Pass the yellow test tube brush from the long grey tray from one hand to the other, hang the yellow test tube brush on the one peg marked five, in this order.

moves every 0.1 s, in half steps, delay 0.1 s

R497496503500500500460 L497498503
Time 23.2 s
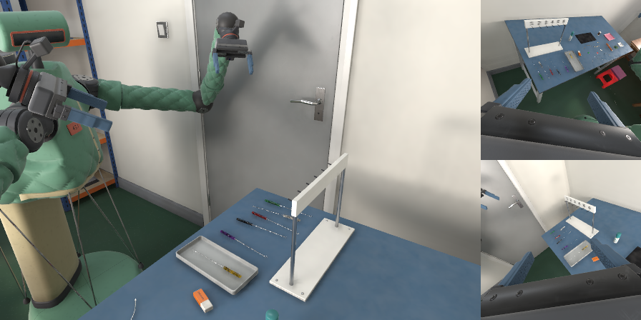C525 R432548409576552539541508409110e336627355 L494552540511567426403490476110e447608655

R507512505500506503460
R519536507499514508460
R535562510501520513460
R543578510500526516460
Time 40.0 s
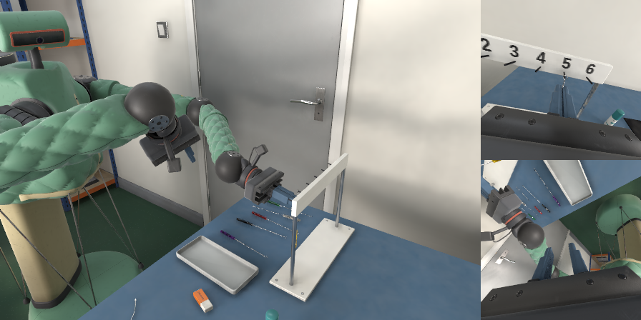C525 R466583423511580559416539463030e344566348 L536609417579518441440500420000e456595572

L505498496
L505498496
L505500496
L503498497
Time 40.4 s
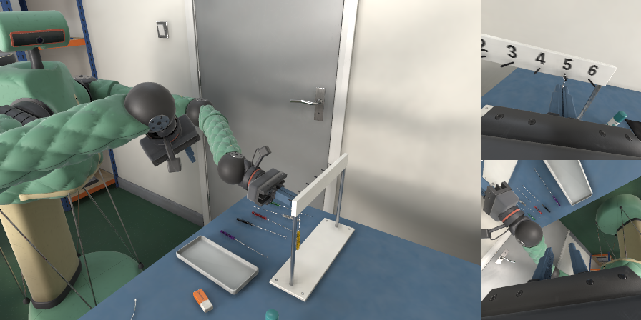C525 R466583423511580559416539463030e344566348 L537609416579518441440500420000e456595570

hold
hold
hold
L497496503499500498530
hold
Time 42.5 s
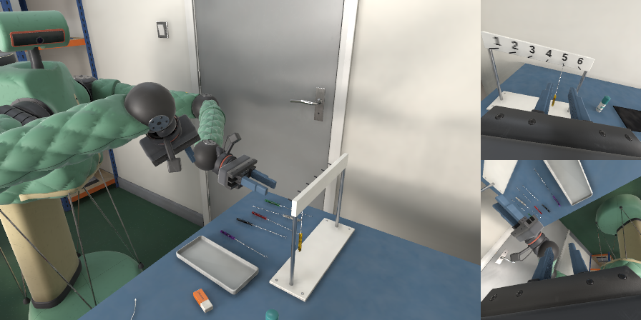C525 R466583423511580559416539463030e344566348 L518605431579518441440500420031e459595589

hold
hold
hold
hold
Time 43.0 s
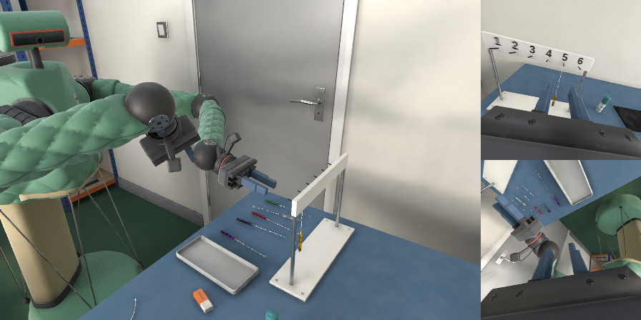C525 R466583423511580559416539463030e344566348 L518605431579518441440500420031e459595589

done
